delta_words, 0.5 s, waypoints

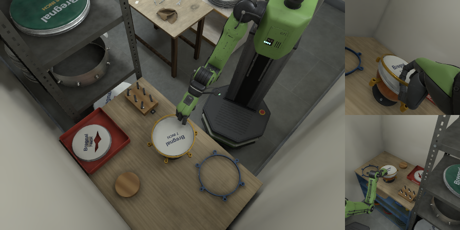R 54 980 470, -16 97 -21, -58 -26 -77, 0, tips 17 40 106, 23 49 107, 7 45 63, -10 43 56. Base. Camera 1116, 0 89 46, 100 0 0

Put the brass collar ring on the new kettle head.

R left 5 away 4 cw 1t501505498i498495497m500500500r500500501 B500500500
